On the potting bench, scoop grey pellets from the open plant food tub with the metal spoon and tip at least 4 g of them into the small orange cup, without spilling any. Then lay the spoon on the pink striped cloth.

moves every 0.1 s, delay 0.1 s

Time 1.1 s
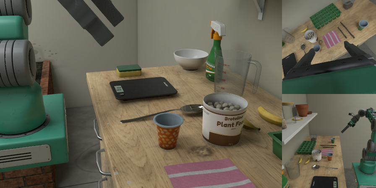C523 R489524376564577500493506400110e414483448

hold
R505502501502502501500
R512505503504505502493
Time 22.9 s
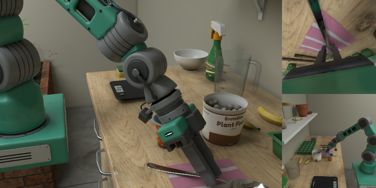C523 R539600375553580471545502589022e437486422

R493487503500500500515
R489477505
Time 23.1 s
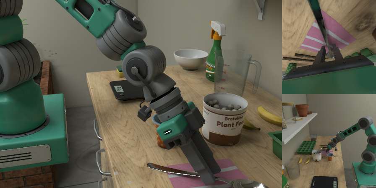C523 R538599375553580471545502589027e436485422

R485465508500500500525
R482455510
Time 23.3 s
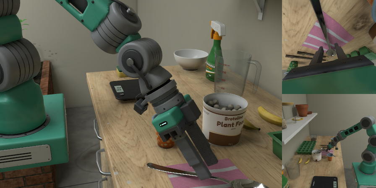C523 R535594376553580471545502589046e432484424

R480451511501500500524
R481451510
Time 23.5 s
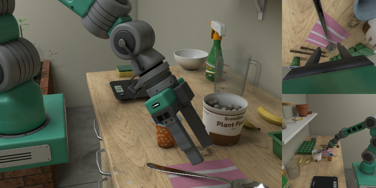C523 R531584379553580471545502589064e424482427

R484457508500500501511
R489469505
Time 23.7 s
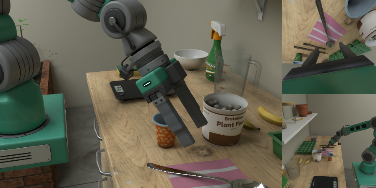C523 R528574381554579472545502589079e415481430

R494482503
hold
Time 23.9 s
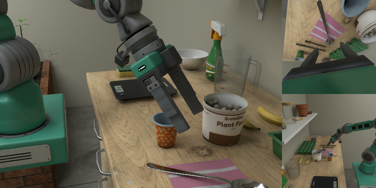C523 R526569382553580471545502589080e409480432

hold
hold
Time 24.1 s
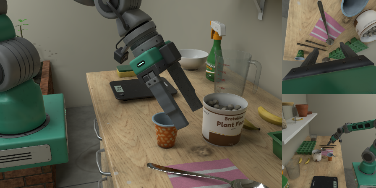C523 R525568382553580471545502589080e408480433

hold
hold
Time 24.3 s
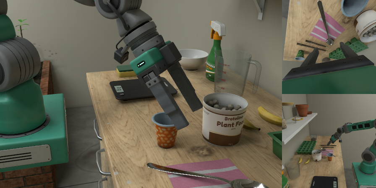C523 R525568382553580471545502589080e408480433

hold
hold
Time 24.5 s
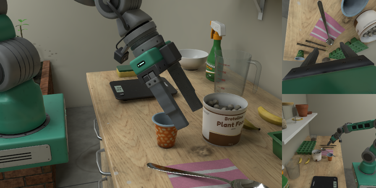C523 R525568382553580471545502589080e408480433

hold
hold
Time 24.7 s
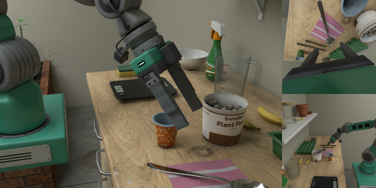C523 R525568382553580471545502589080e408480433

done
